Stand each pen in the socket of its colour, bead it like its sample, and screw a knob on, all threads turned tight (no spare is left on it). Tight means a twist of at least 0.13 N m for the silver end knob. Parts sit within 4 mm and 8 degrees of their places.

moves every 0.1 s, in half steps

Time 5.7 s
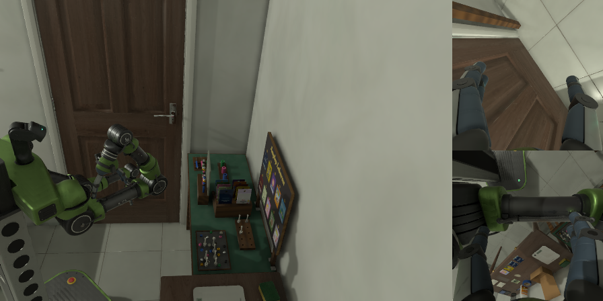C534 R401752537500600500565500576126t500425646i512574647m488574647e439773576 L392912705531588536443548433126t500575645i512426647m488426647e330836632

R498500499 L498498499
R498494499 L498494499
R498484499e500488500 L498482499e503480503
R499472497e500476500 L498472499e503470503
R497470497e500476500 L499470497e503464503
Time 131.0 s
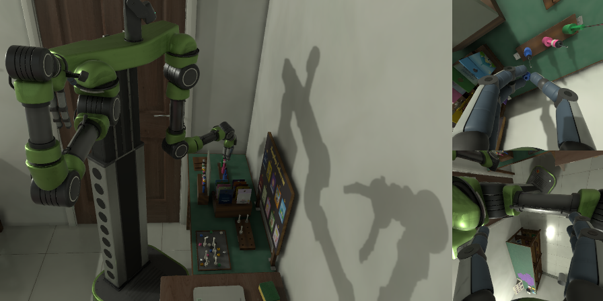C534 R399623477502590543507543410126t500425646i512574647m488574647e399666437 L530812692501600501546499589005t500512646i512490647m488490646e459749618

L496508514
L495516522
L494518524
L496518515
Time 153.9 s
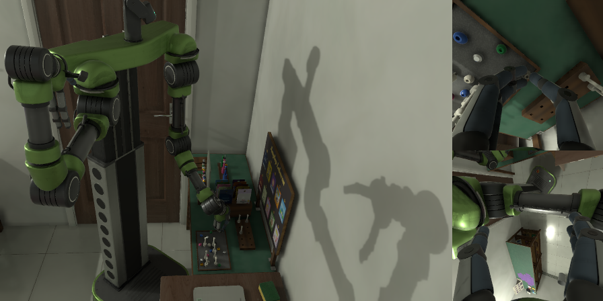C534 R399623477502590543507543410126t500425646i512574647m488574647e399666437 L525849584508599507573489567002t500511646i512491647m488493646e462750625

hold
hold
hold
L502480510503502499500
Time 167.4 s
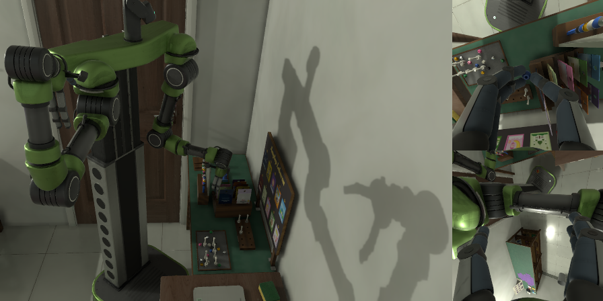C534 R399623477502590543507543410126t500425646i512574647m488574647e399666437 L514805617484598494523509597006t500512645i512488647m488490647e439746633

L535464678502486516500
L537480681502488510500
L539494682500490504500
L537506683502494496500
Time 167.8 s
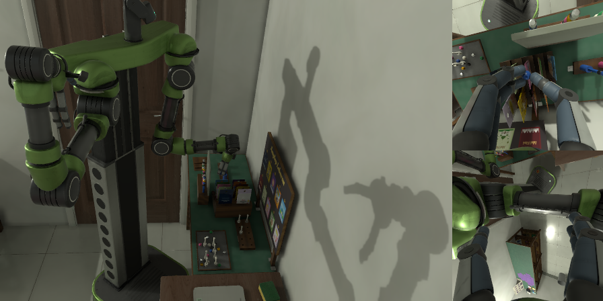C534 R399623477502590543507543410126t500425646i512574647m488574647e399666437 L521801644478597493516511598006t500512645i512488647m488490647e443747621

L535516683502498490500
L531522681505502483500
L529528680508504477500
L527532675512506472500
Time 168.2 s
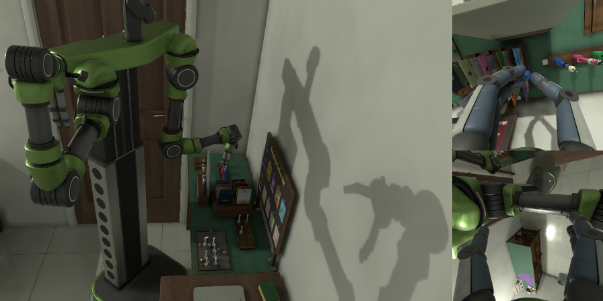C534 R399623477502590543507543410126t500425646i512574647m488574647e399666437 L526805671487599494518509598006t500512645i512488647m488490647e453749617

L526536663513508469500
L520540631513506475500
L515540596510504482500
L510530557506502492500
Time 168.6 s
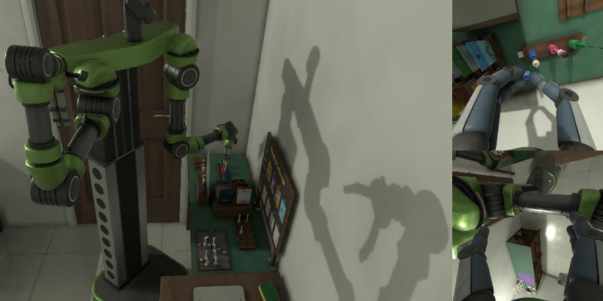C534 R399623478502590543507543410126t500425646i512574647m488574647e399666437 L530811691499600499521501598006t500512645i512488647m488490647e460750619

L504518530
hold
hold
hold
hold
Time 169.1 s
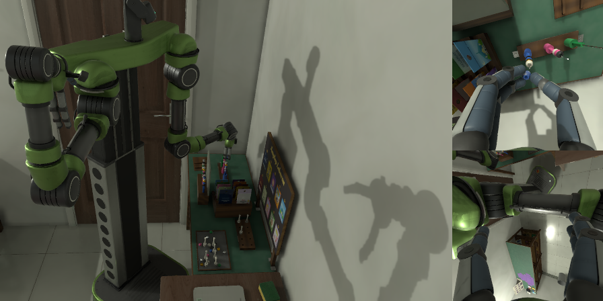C534 R399623477502590543507543410126t500425646i512574647m488574647e399666437 L530812693500600500521500598006t500512645i512488647m488490647e462750620

L496508509
L496514515
L496518515
L498516510
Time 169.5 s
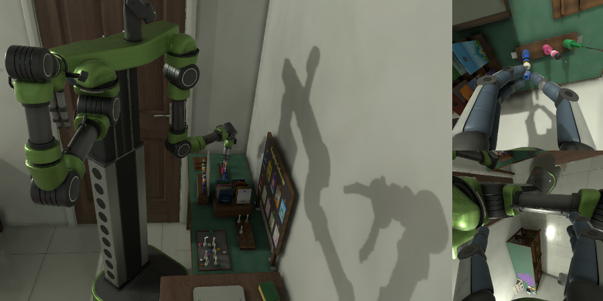C534 R399623478502590543507543410126t500425646i512574647m488574647e399666437 L530814695500600500521500598006t500512645i512488647m488490647e462750621

L498516506
L499514502
L499516502
L499518502
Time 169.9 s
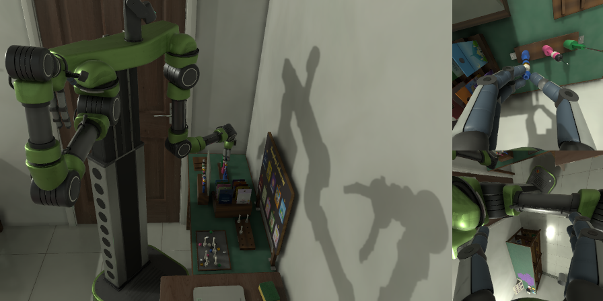C534 R399623477502590543507543410126t500425646i512574647m488574647e399666437 L530817695500600500521500598006t500512645i512488647m488490647e462750621

L499522502
L497524501
L498520499
hold
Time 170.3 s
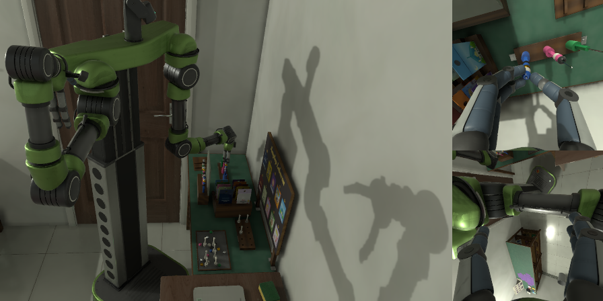C534 R399623478502590543507543410126t500425646i512574647m488574647e399666437 L529820695500600500521500598006t500512645i512488647m488490647e463750621

hold
L499502502
hold
hold
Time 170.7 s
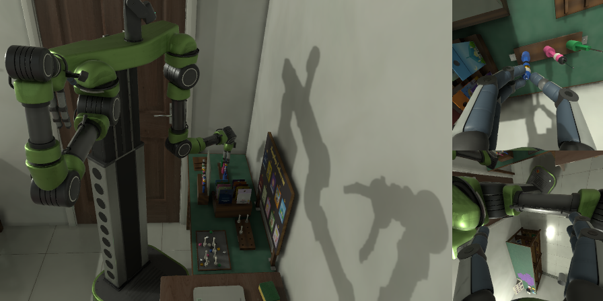C534 R399623477502590543507543410126t500425646i512574647m488574647e399666437 L529820695500600500521500598006t500512645i512488647m488490647e463750621

hold
Lt500499500i500501500
Lt500501500i500501500m500501500
Lt500502500i500498500m500498500
Lt500503500i500497500m500497500
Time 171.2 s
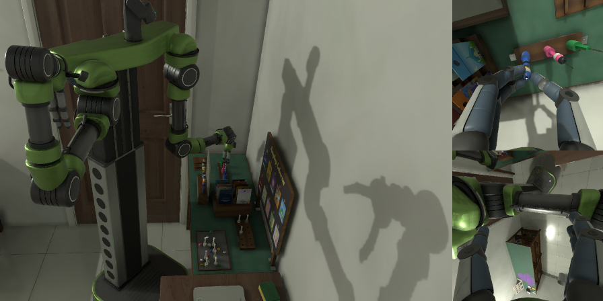C534 R399623478502590543507543410126t500425646i512574647m488574647e399666437 L529820695500600500521500598007t500514645i512488647m488490647e463750621

Lm500497500
Lt500501500m500496500
L499490502
L499472502
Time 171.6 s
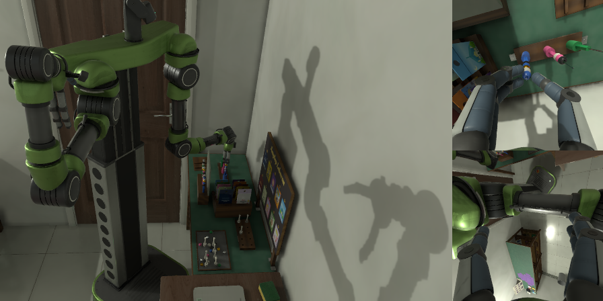C534 R399623478502590543507543410126t500425646i512574647m488574647e399666437 L529820695500600500521500598012t500515645i512486647m488486647e463750621

L498450484499504502500
L499432452499510506500
L497430411499518513500
L495440374498524519500
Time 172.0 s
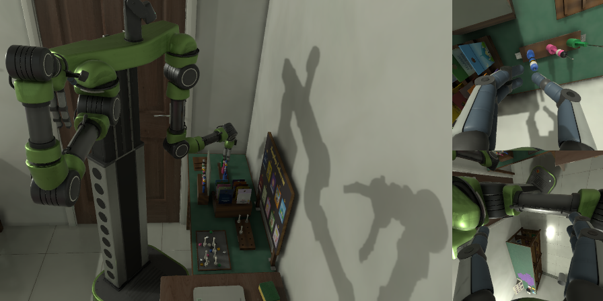C534 R399623478502590543507543410126t500425646i512574647m488574647e399666437 L529811689497600500525500597013t500515645i512485647m488485647e459749618

L491454348499528522500
L485462337497528523500
L476468333497526523500
L469472334495522522500
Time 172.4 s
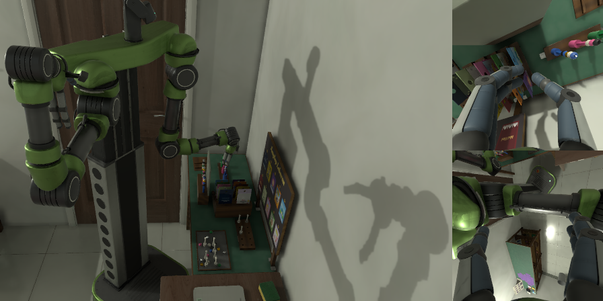C534 R399623477502590543507543410126t500425646i512574647m488574647e399666437 L528804664486599501539504592013t500515645i512485647m488485647e448748616

L460476335494518519500
L453482336493514517500
L448492336494510515500
L443504338493508512500
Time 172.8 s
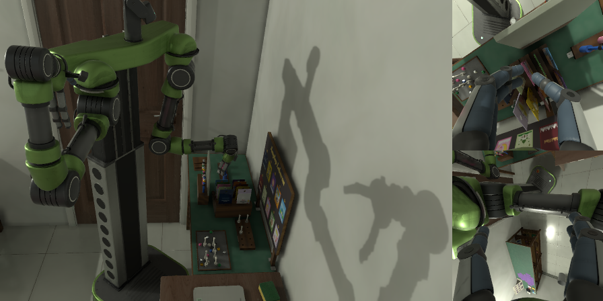C534 R399623477502590543507543410126t500425646i512574647m488574647e399666437 L521801638477597501547510588013t500515645i512485647m488485647e440746622

L447520340494508508500
L451540342495510502500
L460558346495512496500
L468574347494516489500
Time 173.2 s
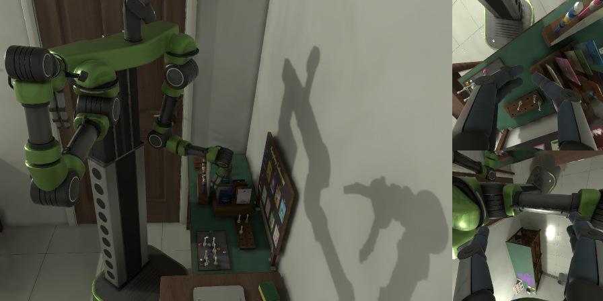C534 R399623477502590543507543410126t500425646i512574647m488574647e399666437 L513805613475597501551512585013t500515645i512485647m488485647e440746633

L473582349492518483500
L474584347491518481500
L469578345491516481500
L461572344493512480500
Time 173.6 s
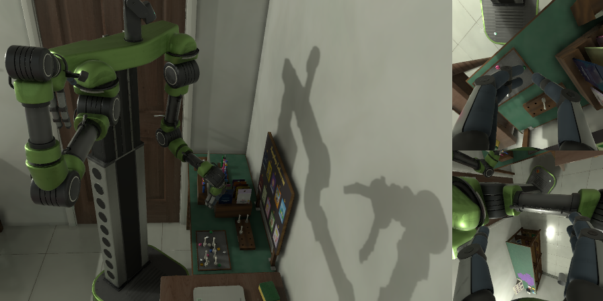C534 R399623477502590543507543410126t500425646i512574647m488574647e399666437 L509818589484599501560509579013t500515645i512485647m488485647e450747638

L450566348495510482500
L443564358496506483500
L449562387497504488500
L464564426
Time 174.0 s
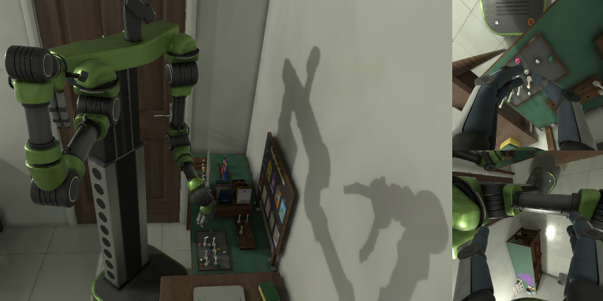C534 R399623477502590543507543410126t500425646i512574647m488574647e399666437 L502828566493600500564504576013t500515645i512485647m488485647e461749630

L479554463497500497500
hold
L497516497
hold
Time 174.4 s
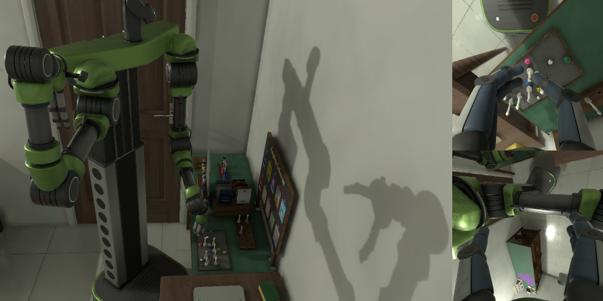C534 R399623477502590543507543410126t500425646i512574647m488574647e399666437 L499835562495600500565504576013t500515645i512485647m488485647e463750625

L501500503500500500500
L499500502
hold
L499502502500502500500
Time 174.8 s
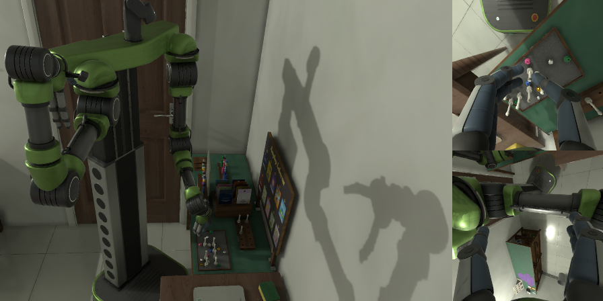C534 R399623477502590543507543410126t500425646i512574647m488574647e399666437 L499835561495600500565504576013t500515645i512485647m488485647e463750625

L500506504500504500500
L500516504500508500500
L500534504
L501550503498506499500
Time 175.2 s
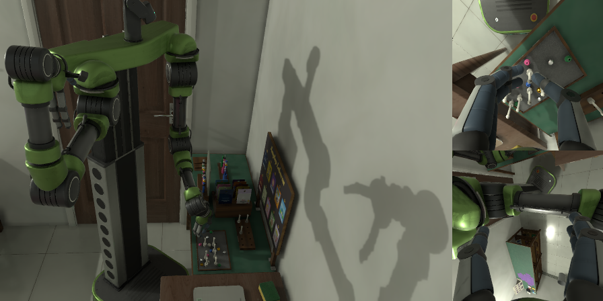C534 R399623477502590543507543410126t500425646i512574647m488574647e399666437 L499837562495600500567503574013t500515645i512485647m488485647e463750624

L501562503
L499566502
L499562502
L499556502500500500500
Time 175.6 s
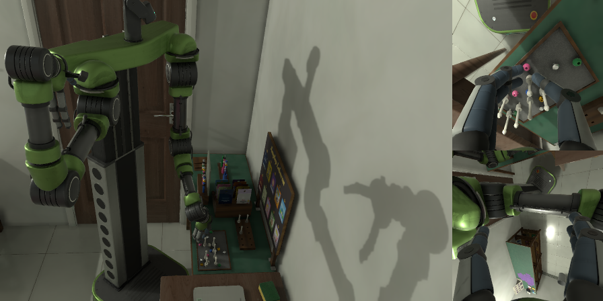C534 R399623477502590543507543410126t500425646i512574647m488574647e399666437 L500847562495600500568504573013t500515645i512485647m488485647e465750620

L498550504
L499538502
L498524504
hold
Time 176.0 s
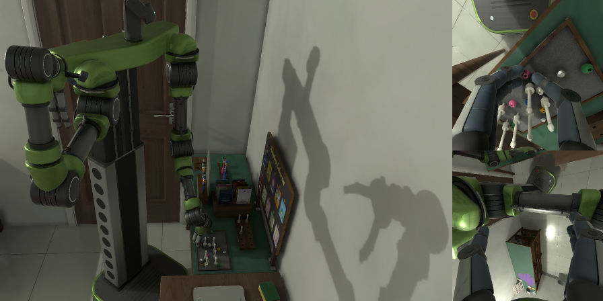C534 R399623477502590543507543410126t500425646i512574647m488574647e399666437 L499854562495600500568503573013t500515645i512485647m488485647e466749616

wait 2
L501500503
Li500500499
Lt500495500i500506500m500505500
hold
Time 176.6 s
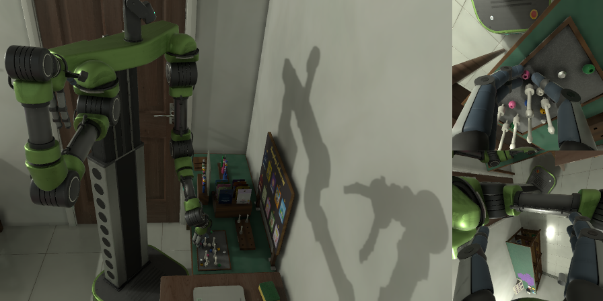C534 R399623477502590543507543410126t500425646i512574647m488574647e399666437 L500855562495600500568503573011t500514645i512486647m488486647e466749616

Lt500495500i500505500m500505500
Lt500495500i500506499m500505500
Lt500500499i500502499m500505500
Lt500499499i500502499m500501499
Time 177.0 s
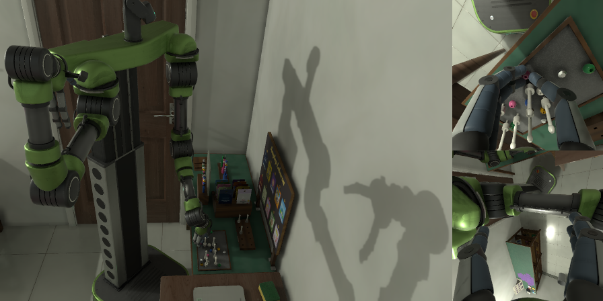C534 R399623477502590543507543410126t500425646i512574647m488574647e399666437 L500854562495600500568504573003t500511646i512490647m488491647e466749616

hold
L499500506
L501500509
L500500515
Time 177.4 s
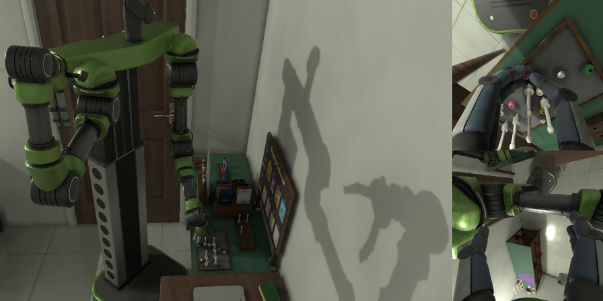C534 R399623477502590543507543410126t500425646i512574647m488574647e399666437 L500855562495600500568503573004t500511645i512490647m488490646e466749617

L501500518
L502500520
L502500520
L501500522
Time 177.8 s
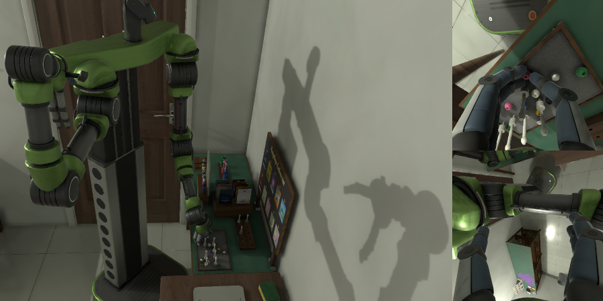C534 R399623477502590543507543410126t500425646i512574647m488574647e399666437 L500855564495600500568504573004t500511645i512490647m488490646e465750619

L501500522
L503500523
L504500521
L503500523
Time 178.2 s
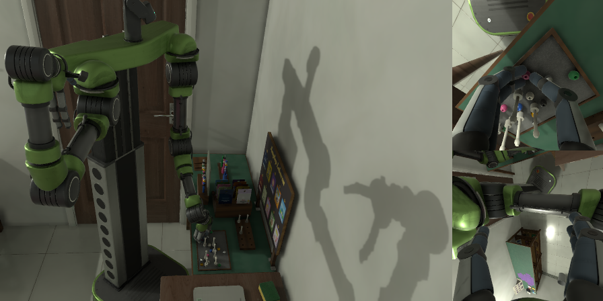C534 R399623477502590543507543410126t500425646i512574647m488574647e399666437 L500855568495600500568504573004t500511645i512490647m488490646e464750621

L502500520
L501500518
hold
hold
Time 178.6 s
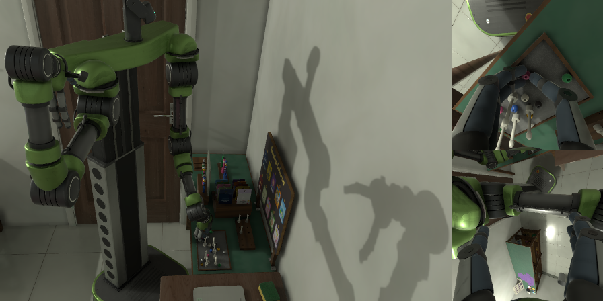C534 R399623477502590543507543410126t500425646i512574647m488574647e399666437 L501855570495600500568503573004t500511645i512490647m488490646e464750623

hold
hold
Lt500499500i500501500
L499502502501500498500t500499500i500500501m500501500
L499502502503500497500t500502500i500498500m500498500
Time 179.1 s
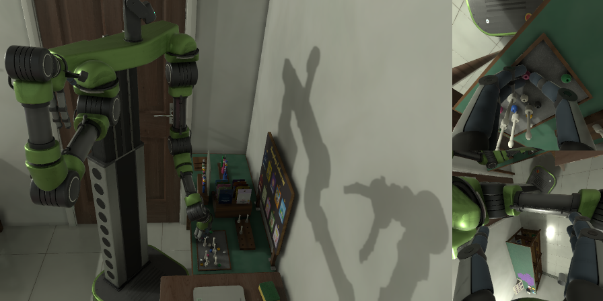C534 R399623477502590543507543410126t500425646i512574647m488574647e399666437 L501855571496600500568503573005t500511646i512489648m488490646e464750624

L499504502
L499504502503500497500m500498500
L499504502503500497500t500501500
hold
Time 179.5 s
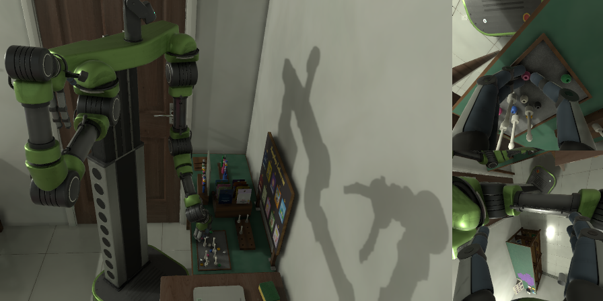C534 R399623477502590543507543410126t500425646i512574647m488574647e399666437 L501855571497600502568500573008t500513645i512488647m488488646e464750622

hold
hold
Lt500497500i500505499m500503500
Lt500496500m500504500
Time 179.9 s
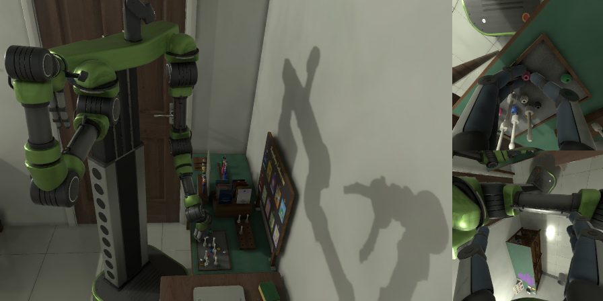C534 R399623477502590543507543410126t500425646i512574647m488574647e399666437 L501855571498600503568500573006t500513646i512490647m488489646e464750622

Lt500495500i500506500
L499502502t500500499i500499500m500502500
L499498502t500498499i500501499m500501499
L499480502
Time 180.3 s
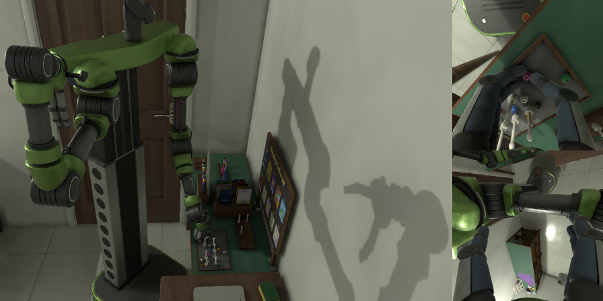C534 R399623477502590543507543410126t500425646i512574647m488574647e399666437 L501855571498600503568500573005t500513646i512490647m488490647e464750622

L499456502i500502499
L499424502
L500398504
L501382513502500501500
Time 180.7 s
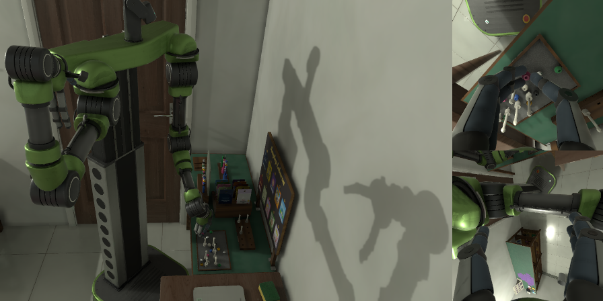C534 R399623477502590543507543410126t500425646i512574647m488574647e399666437 L501843570498600502568500573005t500512646i512490647m488490646e462750627

L503376529505500504500
L510380568510500511500
L518390606516500518500
L527396636516496524500
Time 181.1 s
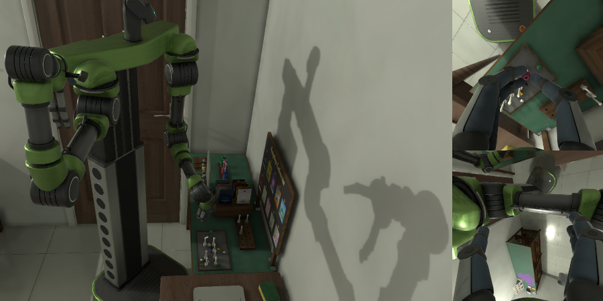C534 R399623477502590543507543410126t500425646i512574647m488574647e399666437 L502825581492599508568500573005t500512646i512490647m488489646e457748636

L532398649512490527500
L540400654507482525500
L545404659503478523500
L552416664498474519500
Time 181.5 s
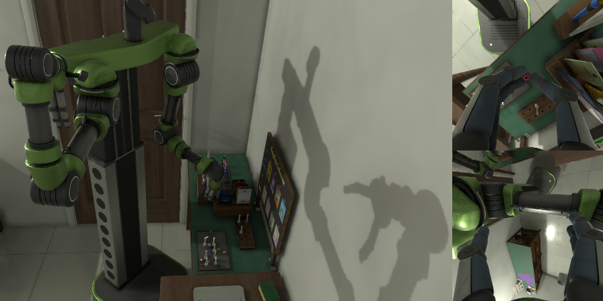C534 R399623478502590543507543410126t500425646i512574647m488574647e399666437 L509810604477597509561507579005t500512646i512490647m488489646e445746639

L556432668496472514500
L560452674494472508500
L562472679496474505500
L558490684497478501500
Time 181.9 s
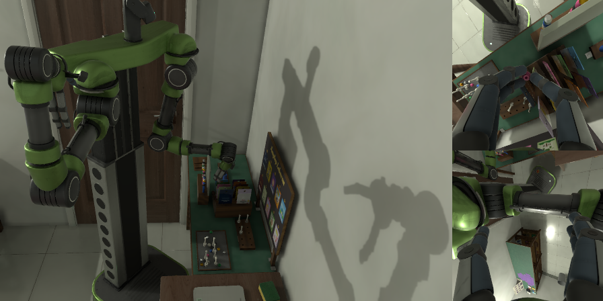C534 R399623477502590543507543410126t500425646i512574647m488574647e399666437 L518802630471596501547514587005t500512646i512490647m488489646e440746627

L553502686498480499500
L545512689498484495500
L539520689499488491500
L529524691501490487500
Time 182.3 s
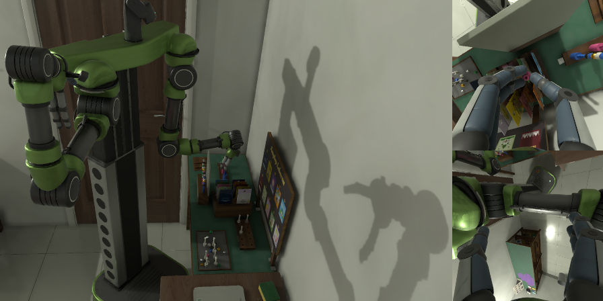C534 R399623477502590543507543410126t500425646i512574647m488574647e399666437 L525804658473596496540515590005t500512646i512490647m488489646e450748618

L523526690503492484500
L514524691504492480500
L505522691506492476500
L497518688510492472500
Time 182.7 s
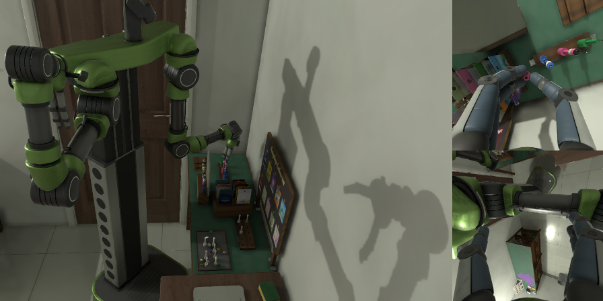C534 R399623477502590543507543410126t500425646i512574647m488574647e399666437 L528807687483598496537510592005t500512646i512490647m488489646e461750620

L493516678511494470500
L493520643511496474500
L496526605
L499524563507498490500
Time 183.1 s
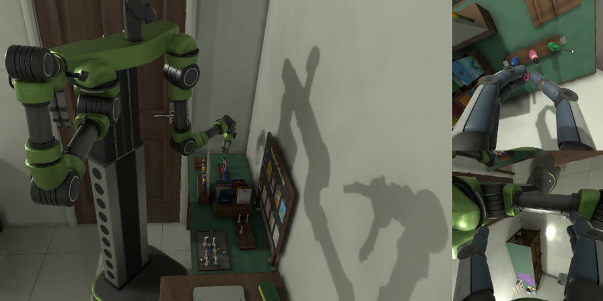C534 R399623478502590543507543410126t500425646i512574647m488574647e399666437 L528811708495600500536502593005t500512646i512490647m488489646e467750626

L499516532
hold
hold
hold
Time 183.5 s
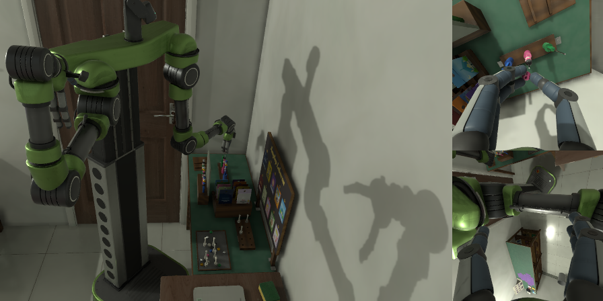C534 R400623477502590543507543410126t500425646i512574647m488574647e399666437 L528812711497600501535500594005t500512646i512490647m488489646e468749628

hold
hold
hold
L496508509
L494516515
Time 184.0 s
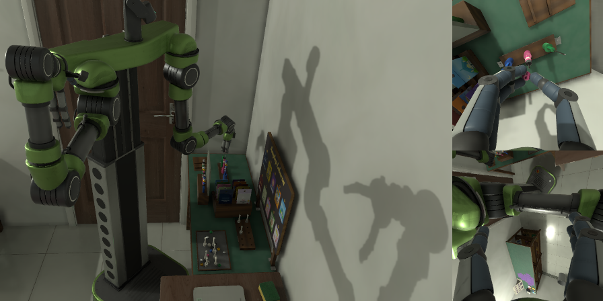C534 R399623478502590543507543410126t500425646i512574647m488574647e399666437 L528812711497600501535500594005t500512646i512490647m488489646e468749628

L496518515
L497518512
L499514506
L498514504
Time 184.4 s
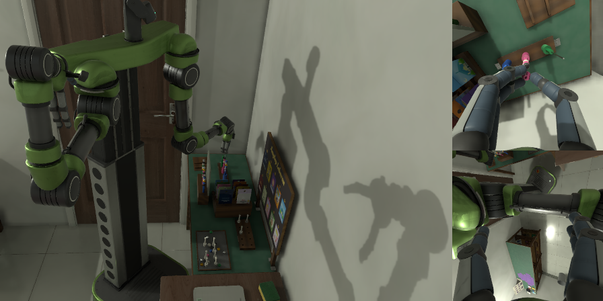C534 R399623478502590543507543410126t500425646i512574647m488574647e399666437 L527815712497600501535500594005t500512646i512490647m488489646e469749629

L499514502
L499518502
L499524502
L499530502
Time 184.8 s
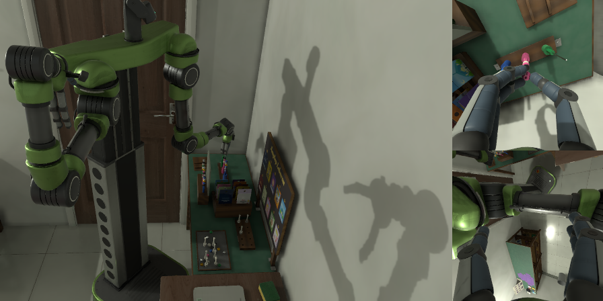C534 R399623477502590543507543410126t500425646i512574647m488574647e399666437 L527818712497600501535500594005t500512646i512490647m488489646e469749629

L499534502
L498534499
L498524499
L498514499
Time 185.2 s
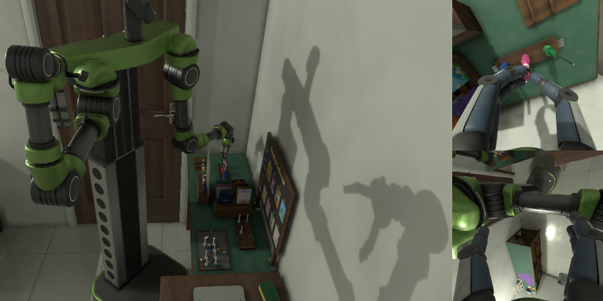C534 R399623478502590543507543410126t500425646i512574647m488574647e399666437 L527823712497600501535500594005t500512646i512490647m488489646e470749630

hold
hold
hold
hold
hold
